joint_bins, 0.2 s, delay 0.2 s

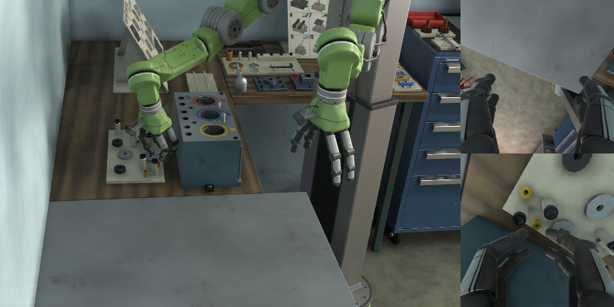R joints -17 26 32 25 139 120 -130, 533 -58 61, -24 -7 -97, 28 -96 0, 26, tips 18 -21 147, 18 21 147, -18 21 147, -18 -21 147. L joints 40 -8 93 31 67 -156 117, 417 480 291, 0 0 -100, 0 -100 0, 126, tips 18 74 147, 18 -74 147, -18 -74 147, -18 74 147. Torso joints 842. Base. Camera 1255 1392 1017, -47 -72 -51, -85 52 6

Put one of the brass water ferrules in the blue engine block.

128 132 120 127 132 121 132 53 128 128 128 128 128 128 128 128 128 128 128 128 128 128 128 128 128 128 128 255 128 128 128 128 128 128 128 128 128 128 128 128 128 128 128 128
